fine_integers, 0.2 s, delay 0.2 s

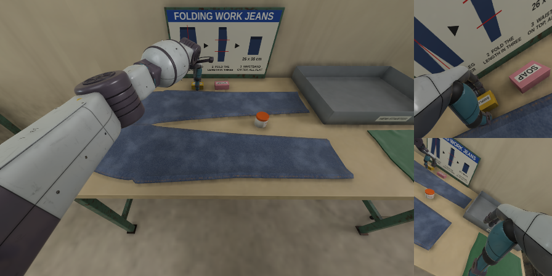R 515 -651 1099, 0 0 -100, 100 0 0, 119, tips 21 -14 152, 30 130 154, 6 130 155. L 1089 56 826, 0 -1 -100, -100 0 0, 54, tips 21 -21 153, 30 -95 155, 6 -95 154. Base. Head 0 49. Camera 235 0 1312, 66 0 -75, 0 -100 0
51546,-65117,109923,-22203,-22221,-16,11900,2130,-1360,15190,2993,12959,15360,576,13026,15451,108923,5554,82587,22150,-22243,109,5362,2141,-2107,15285,2979,-9528,15476,562,-9491,15444,0,0,0,5,8486

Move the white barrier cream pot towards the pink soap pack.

51516,-65111,109957,-22203,-22221,-17,11900,2125,-1353,15192,2996,12954,15362,572,13023,15453,108423,6427,87573,22152,-22245,121,5575,2140,-2001,15285,2974,-9549,15473,564,-9542,15442,-12,-1,0,0,8489
